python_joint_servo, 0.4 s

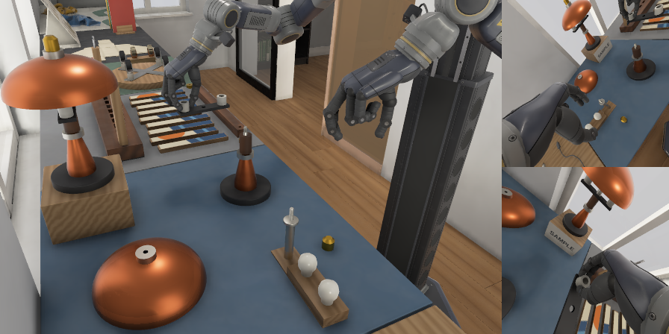R joints 92 53 -86 105 38 -68 27, 454 -416 978, 0 -1 -100, 95 -31 0, 16, tips 15 31 124, 24 61 125, 6 62 125, -10 43 56, -22 42 51. L joints 41 52 -69 116 50 -86 14, 432 67 1065, 0 0 -100, -74 68 0, 56, tips 15 -11 124, 23 -82 126, 6 -82 125, -10 -40 66, -21 -39 59. Torso joints 676. Base. Camera 977 381 1348, -59 -63 -51, -73 69 0
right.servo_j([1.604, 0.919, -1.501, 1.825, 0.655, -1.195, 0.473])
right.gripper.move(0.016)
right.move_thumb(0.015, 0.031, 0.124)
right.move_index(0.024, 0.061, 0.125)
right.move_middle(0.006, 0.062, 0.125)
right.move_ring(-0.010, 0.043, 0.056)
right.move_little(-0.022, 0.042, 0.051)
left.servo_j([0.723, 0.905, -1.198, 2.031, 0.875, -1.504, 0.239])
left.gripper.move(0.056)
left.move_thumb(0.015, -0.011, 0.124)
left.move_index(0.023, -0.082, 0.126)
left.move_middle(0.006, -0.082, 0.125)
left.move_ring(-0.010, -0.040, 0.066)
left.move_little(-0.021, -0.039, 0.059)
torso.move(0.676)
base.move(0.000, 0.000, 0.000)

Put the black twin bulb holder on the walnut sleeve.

right.servo_j([1.608, 0.911, -1.512, 1.818, 0.647, -1.184, 0.471])
right.gripper.move(0.001)
right.move_thumb(0.017, 0.048, 0.118)
right.move_index(0.022, 0.052, 0.122)
right.move_middle(0.005, 0.054, 0.122)
left.servo_j([0.734, 0.892, -1.212, 2.030, 0.864, -1.493, 0.229])
left.gripper.move(0.055)
left.move_index(0.023, -0.082, 0.125)
left.move_middle(0.006, -0.081, 0.125)
left.move_little(-0.022, -0.039, 0.060)
torso.move(0.720)
